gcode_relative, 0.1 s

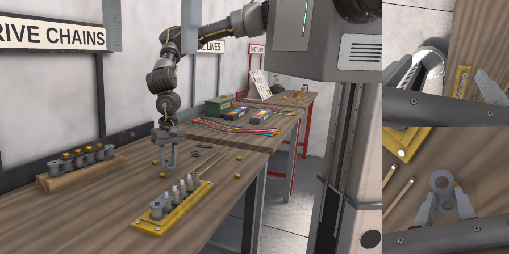R 433 -217 60, 0 -1 -100, 93 37 0, 32. L 481 380 448, -1 0 -100, 77 -64 0, 110. Base. Camera 470 760 440, -11 -96 -25, -99 11 3

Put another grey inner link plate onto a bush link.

T1 G91 G1 X1.1 Y15.2 Z3.8 A0.0 B0.0 C-4.1 S0.0
